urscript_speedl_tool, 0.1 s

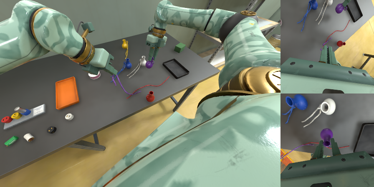R 73 357 495, -16 96 -23, 79 27 56, 24. L -111 270 285, 37 87 33, 89 -23 -39, 4. Camera 472, 0 83 55, 100 0 0

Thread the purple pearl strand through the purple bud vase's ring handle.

speedl(in_tool([0.016, -0.112, 0.031, 0.43, 0.12, 0.16]), a=5) # right
rq_move(255) # right
speedl(in_tool([0.049, 0.023, -0.133, -0.04, -0.01, -0.30]), a=5) # left
rq_move(255) # left
